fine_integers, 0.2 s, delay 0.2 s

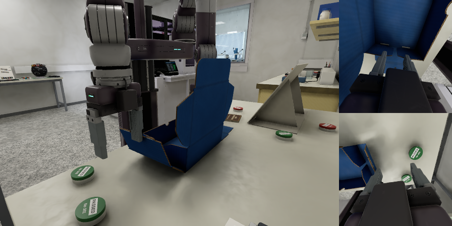R 475 -350 122, 0 0 -100, 27 -96 0, 80. L 372 13 83, -1 0 -100, -97 -24 0, 48. Base. Camera 809 -464 283, -77 57 -28, 59 80 -2
47504,-34988,12154,-31127,-4201,1,7991,37214,1311,8296,24699,-19398,-97,4824,0,0,0

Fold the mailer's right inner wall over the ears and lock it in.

45212,-26758,11792,-31196,-4220,-110,7991,37188,1406,7642,24700,-19348,-127,4979,22,-14,-2
